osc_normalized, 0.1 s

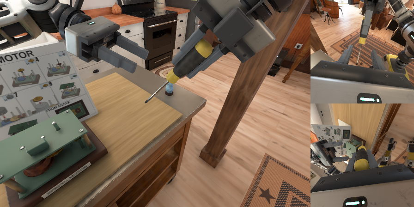R 383 51 330, 0 59 -81, 0 -81 -59, 29. L 383 153 328, 0 -93 -36, -100 0 0, 55. Base. Head 18 41. Camera 120 26 456, 72 24 -66, 31 -95 0

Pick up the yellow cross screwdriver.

[0.000, 0.000, 0.000, 0.000, 0.000, 0.000, 0.66, 0.000, 0.000, 0.000, 0.000, 0.000, 0.000, -0.01, 0.000, 0.000, 0.050, 0.000, 0.000]
